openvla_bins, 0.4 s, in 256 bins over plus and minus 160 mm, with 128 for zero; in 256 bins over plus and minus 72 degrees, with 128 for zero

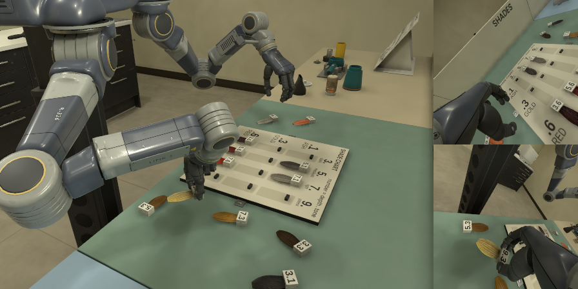R -46 103 769, 2 88 47, -31 -44 84, 27, tips 15 25 125, 24 67 125, 6 67 126, -9 41 58, -21 40 52. L 191 -159 1061, 2 88 48, -67 -34 66, 46, tips 15 -16 124, 24 -77 125, 6 -77 126, -10 -41 66, -22 -39 59. Base. Camera 524, -2 -88 -48

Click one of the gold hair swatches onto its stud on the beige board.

196 106 167 129 175 154 32 128 128 128 128 128 128 128 128 128 127 130 127 127 129 127 128 128 128 128 128 128 122 128 128 128 128 128 128 128 128 128 128 128 128 128 128 128 128 128 128
